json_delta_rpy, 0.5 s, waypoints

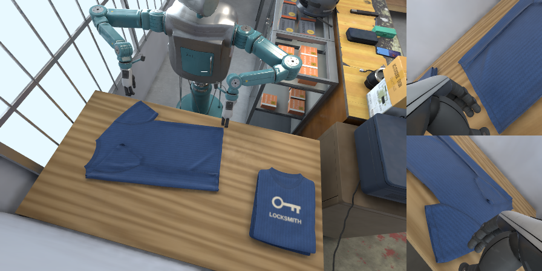R 428 -298 118, -17 -2 -99, 98 12 -17, 28, tips 16 28 123, 21 68 124, 4 73 125. L 482 238 96, -6 -1 -100, -99 -12 6, 29, tips 16 -27 123, 21 -69 125, 4 -73 125. Base. Camera 1130 238 1045, -48 -8 -87, -23 97 4

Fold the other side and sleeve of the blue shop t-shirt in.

{"right": {"position": {"x": 1.3, "y": 13.2, "z": -51.1}, "rotation": {"roll": 1.3, "pitch": -8.2, "yaw": -0.5}, "grip": 0.38, "thumb": {"thumb_x": -1.0, "thumb_y": -7.0, "thumb_z": 1.0}, "index": {"index_x": 0.0, "index_y": 4.0, "index_z": 1.0}, "middle": {"middle_x": 0.0, "middle_y": 0.0, "middle_z": 1.0}}, "left": {"position": {"x": 6.8, "y": -7.9, "z": -41.8}, "rotation": {"roll": 0.3, "pitch": -4.1, "yaw": -0.5}, "grip": 0.37, "thumb": {"thumb_x": -1.0, "thumb_y": 6.0, "thumb_z": 1.0}, "index": {"index_x": 0.0, "index_y": -3.3, "index_z": 1.1}, "middle": {"middle_x": 0.0, "middle_y": 1.0, "middle_z": 0.0}}, "base": {"forward": 0.2, "left": 0.0, "turn_left": 0.0}}
